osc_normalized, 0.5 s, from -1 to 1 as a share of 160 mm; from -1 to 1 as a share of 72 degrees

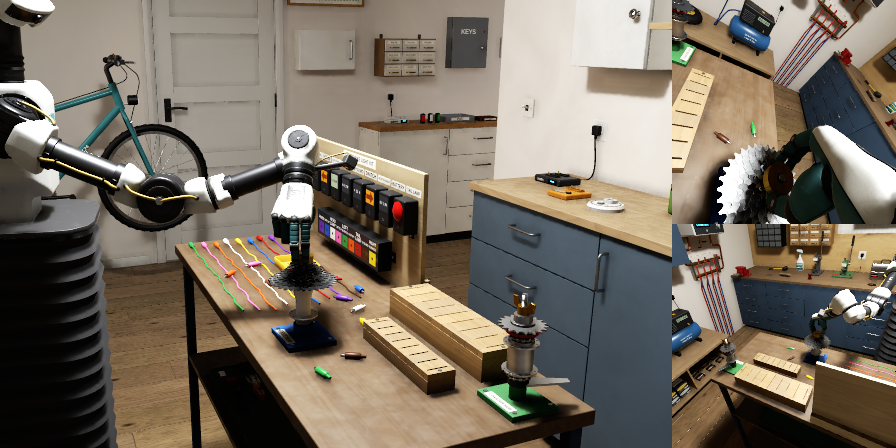R 575 -414 177, 1 0 -100, -32 -95 0, 34, tips 16 22 124, 24 71 125, 6 71 125, -10 43 56, -22 42 51. Base. Camera 328 -1698 581, 23 94 -25, 97 -24 1

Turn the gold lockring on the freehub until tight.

[0.001, 0.002, -0.008, 0.000, -0.004, 0.133, 0.09, 0.001, -0.168, 0.039, 0.003, 0.093, 0.015, 0.003, 0.097, 0.020, 0.000, 0.000, 0.000, 0.000, 0.000, 0.000, 0.000, 0.000, 0.000]
